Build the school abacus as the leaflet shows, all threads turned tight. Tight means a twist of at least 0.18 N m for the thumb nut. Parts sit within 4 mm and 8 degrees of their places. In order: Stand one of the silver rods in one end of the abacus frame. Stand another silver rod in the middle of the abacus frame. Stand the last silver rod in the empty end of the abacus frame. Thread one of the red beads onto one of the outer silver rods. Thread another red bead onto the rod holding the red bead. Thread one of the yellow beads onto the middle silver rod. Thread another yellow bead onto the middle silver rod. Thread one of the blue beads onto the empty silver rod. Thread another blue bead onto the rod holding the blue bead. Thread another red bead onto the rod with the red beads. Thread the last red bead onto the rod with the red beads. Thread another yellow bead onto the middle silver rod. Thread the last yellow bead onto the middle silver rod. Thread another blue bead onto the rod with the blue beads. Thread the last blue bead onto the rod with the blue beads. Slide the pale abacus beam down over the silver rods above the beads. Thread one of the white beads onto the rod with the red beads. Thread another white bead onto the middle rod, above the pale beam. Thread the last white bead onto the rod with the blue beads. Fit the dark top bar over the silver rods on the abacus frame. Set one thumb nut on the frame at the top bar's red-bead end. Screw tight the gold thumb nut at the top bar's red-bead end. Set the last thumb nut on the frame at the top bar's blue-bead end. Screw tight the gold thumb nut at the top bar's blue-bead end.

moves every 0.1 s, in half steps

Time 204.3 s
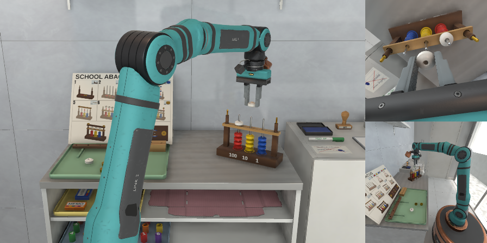C518 R560599597500600500414500550029

R496532499
R496546499
R496546499
R496542499
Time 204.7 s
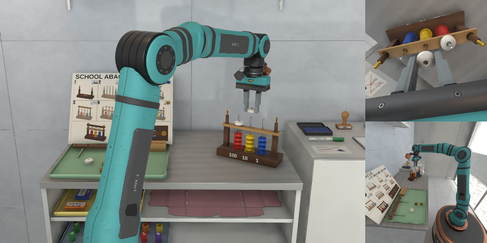C518 R560606597500600500414500550029

R498538500
R499542498
R499548498
R499546498
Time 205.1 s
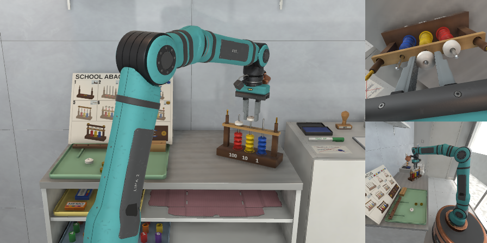C518 R560614597500600500414500550029

R498534500500500500510
R498520500500500500507
hold
hold
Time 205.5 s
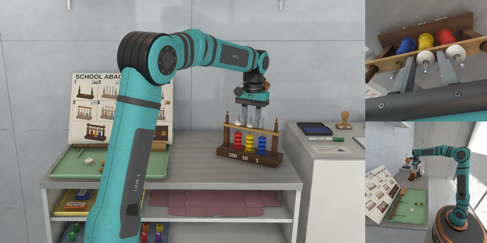C518 R560619597500600500414500550036

hold
hold
R496474499
R496446499
R496410499
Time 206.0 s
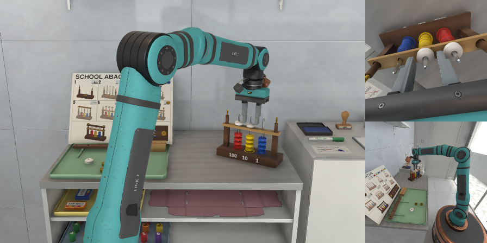C518 R560614597500600500414500550036

R492390498
R479398495
R460420495
R430456491
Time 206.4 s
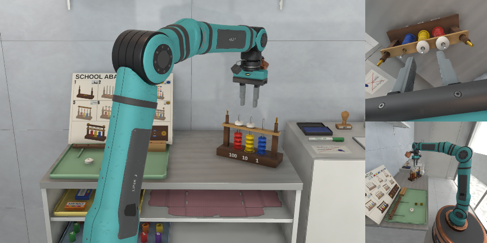C518 R556598596500600500414500551036

R402486489
R378512485
R366526484
R364534484
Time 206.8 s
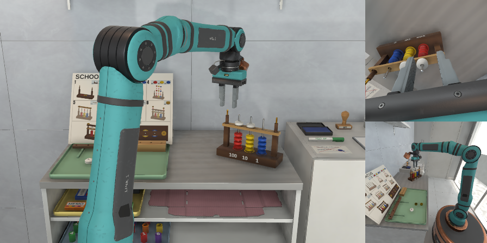C518 R536600594500600500414500550036

R362536485500498500500
R362534483
R362534483
R362534483
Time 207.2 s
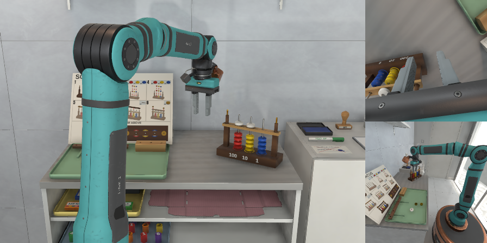C518 R513607592501600500413501550036

R362534483501500502503
R362534483
R362534483
R362534483
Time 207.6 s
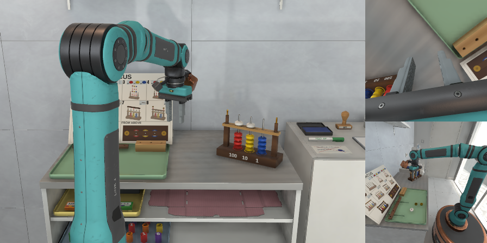C518 R489613589500600500413500550039

R364534484500500500500
R364534484
R364534484
R364536484500498502500
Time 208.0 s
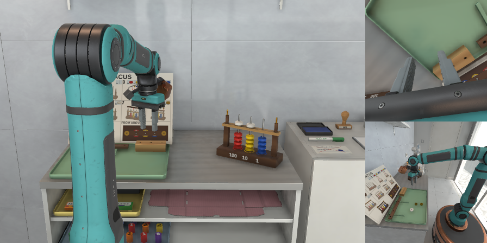C518 R466619586501600500413501550039

R364536484
R364538484
R364538484
R366542484
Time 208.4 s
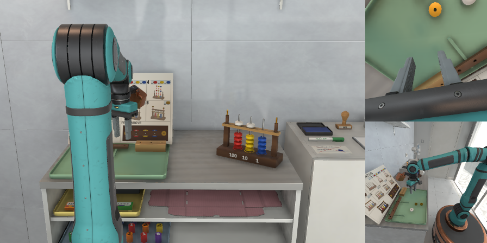C518 R443626584501600500413501549039

R368544485
R372552486
R380556487
R404556489
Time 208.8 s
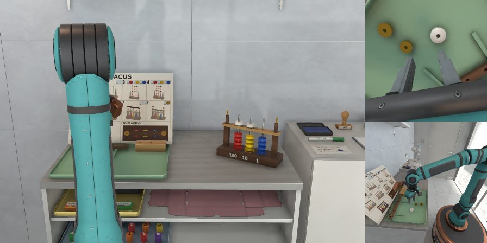C518 R421636581501600500413501549039

R434548492
R464530495
hold
hold
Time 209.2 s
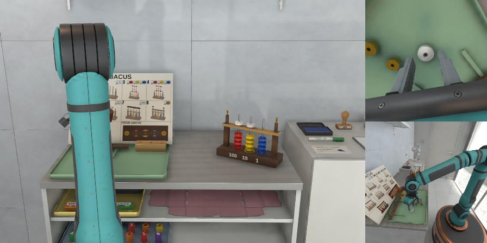C518 R415641581500600500413501549039

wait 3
R502498499
R505498497
hold
hold
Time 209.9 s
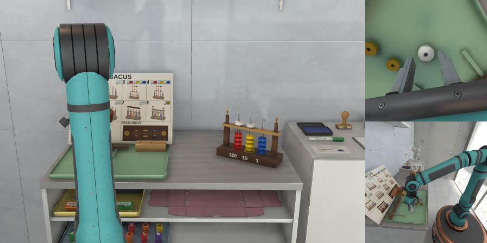C518 R415641581500600500413500549039

hold
R502508499
R502518499
R502528499
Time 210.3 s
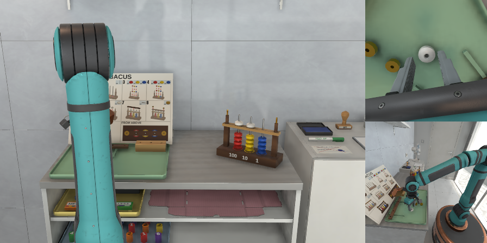C518 R415643581500600500413500549039

R500530500
R500526498
R500518498
R500510498
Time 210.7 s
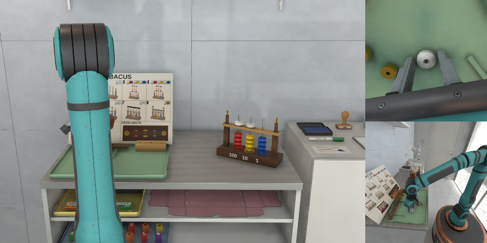C518 R415648581500600500413500549039

hold
hold
hold
R500496498502500500461
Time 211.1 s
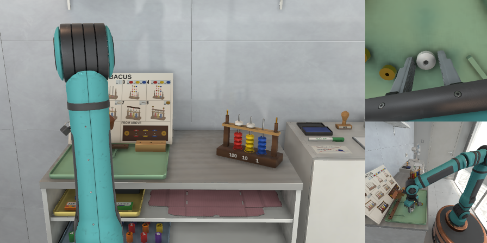C518 R415648581500600500413500549037

hold
hold
R502498499
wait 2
R503478497
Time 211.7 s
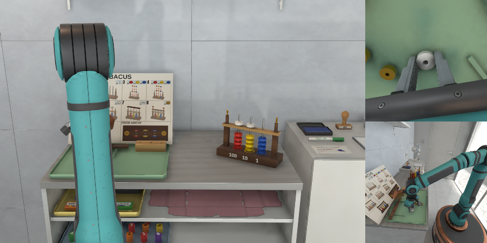C518 R415648581500600500413500549028

R509458498
R533438500
R561430502
R592430504
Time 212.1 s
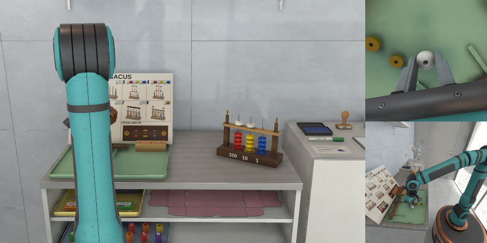C518 R420640581500600500413500549028

R610434504
R620442504
R624448505
R628452506
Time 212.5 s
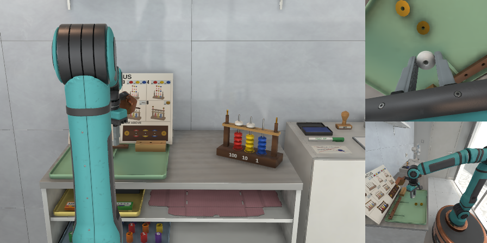C518 R439630582499600500413499549028

R628454506
R630458507
R630460507
R630462507499502498500
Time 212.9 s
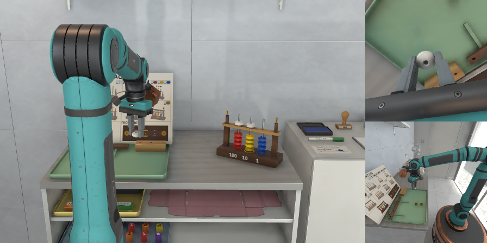C518 R461623584499600500413499549028

R630462507
R632464507
R632466507
R632466505
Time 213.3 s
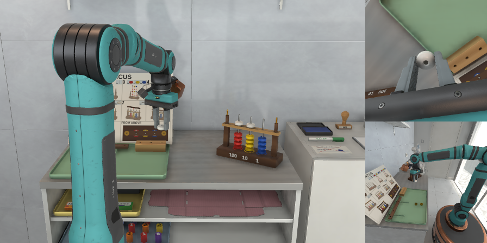C518 R483617585499600500413500550028

R632466507
R632468507
R632468507
R632470507
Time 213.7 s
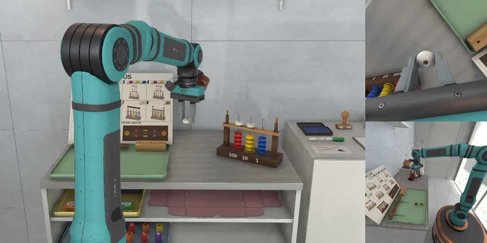C518 R505611586499600500413500550028

R632470507
R630470507
R630470507500502498500
R630470507
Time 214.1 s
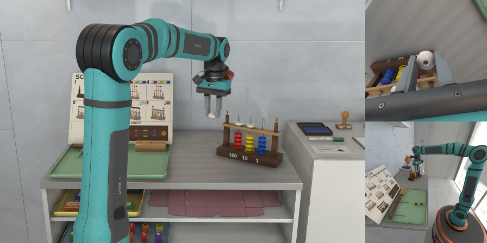C518 R528606588500600500413500550028

R630470507
R632472507
R631472505
R628474506
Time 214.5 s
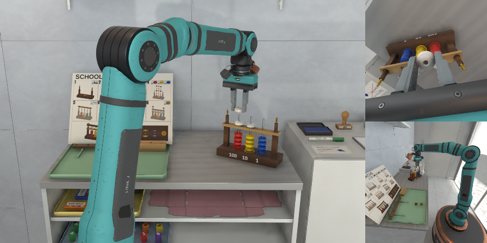C518 R551602590500600500414500550028

R618478506
R596486505
R569494502
R537496501
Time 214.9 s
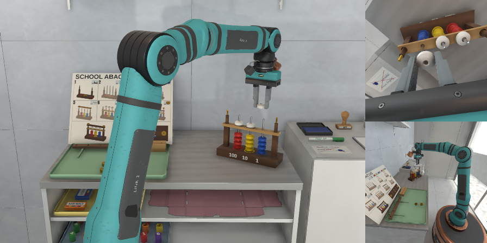C518 R569599591500600500414500550028

R515496499
hold
hold
hold
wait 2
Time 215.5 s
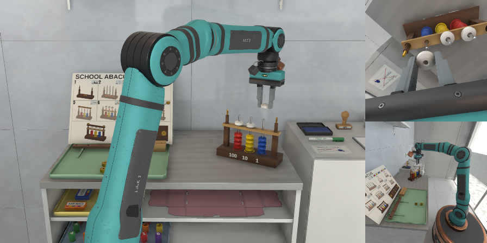C518 R571599591500600500414500550028

R494498499
hold
hold
hold
hold
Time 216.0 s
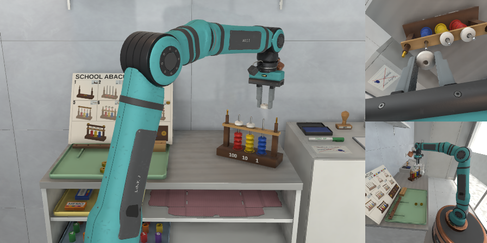C518 R570599591500600500414500550028

R496514499
R496532499
R496546499
R498546500
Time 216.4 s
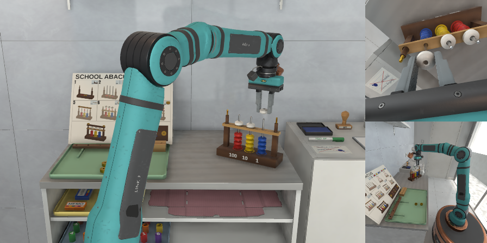C518 R570605591500600500414500550028

R498542500
R498538500
R496544499
R496548499
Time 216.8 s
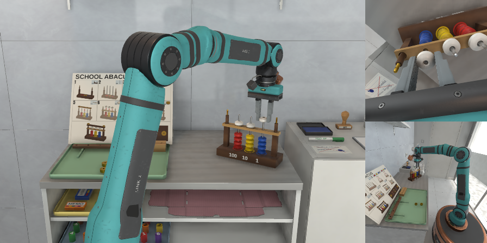C518 R570613591500600500414500550028

R496544499
R499534498500500500510
R499518498500500500507
hold
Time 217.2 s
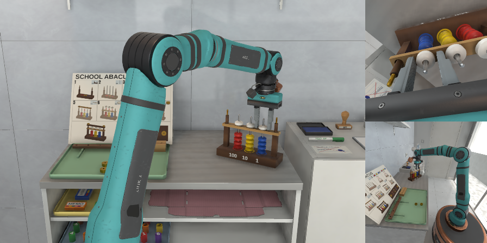C518 R570619591500600500414500550035

hold
hold
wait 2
R498474500
R498448500
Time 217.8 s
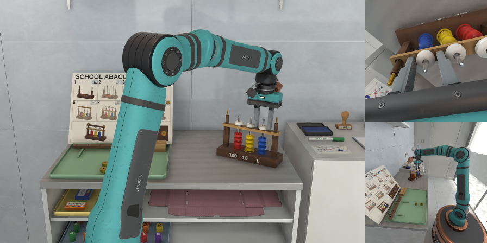C518 R570617591500600500414500550035

R496412499500504500500
R492390500500506500500
R477384501500510500500
R460394505500514500500
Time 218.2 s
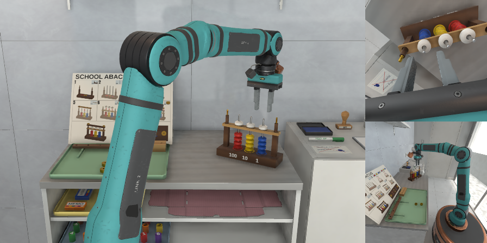C518 R568600591500600500416500554035

R430422508500518500500
R404450514500520500500
R381482515500522500500
R370504518500524500500
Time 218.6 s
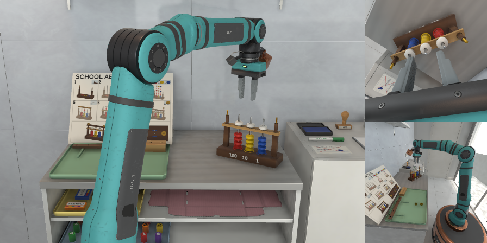C518 R552592593500600500423500564035

R366518519500526500500
R364526519500526500500
R364530519500526500500
R364534519502526500500
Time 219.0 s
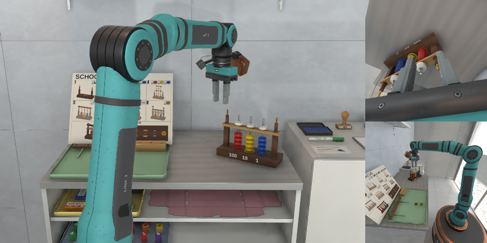C518 R529597597500600499434501575035

R366536517502526500500
R368538518502526500495
R368540518500526502500
R368540518500526502500
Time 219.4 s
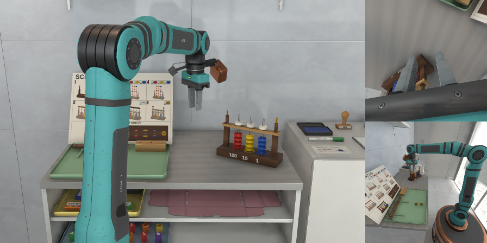C518 R507604600500600500446500584030

R368540518500526502500
R368540518500526500500
R368540518502526500500
R368540518502526500500
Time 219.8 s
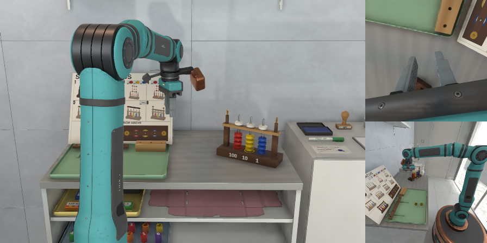C518 R484611604501600500460500592030

R368540518501526502500
R368540518500526502500
R368540518500526502500
R368540518500526500500
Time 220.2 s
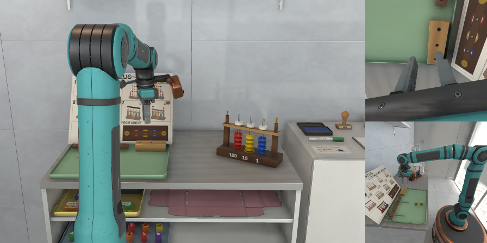C518 R462619607500600500475500597030

R370542518500526500500
R370542518500526500500
R370542518501524502500
R370542518501524502500
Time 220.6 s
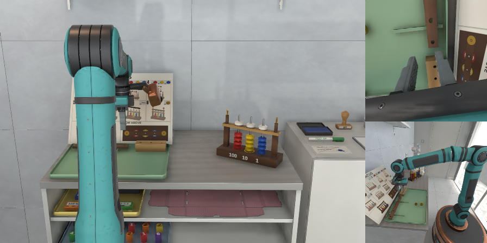C518 R439626610501600500490500600030

R375546517501520502500
R383550517500516502500
R411550511500510502500
R440544508
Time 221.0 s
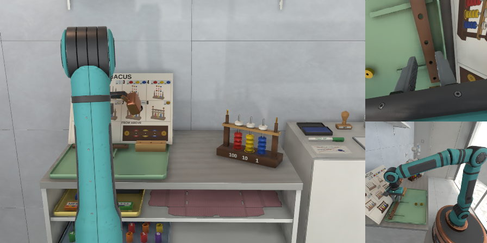C518 R421635613501600500499500600030

R470530503
hold
hold
hold
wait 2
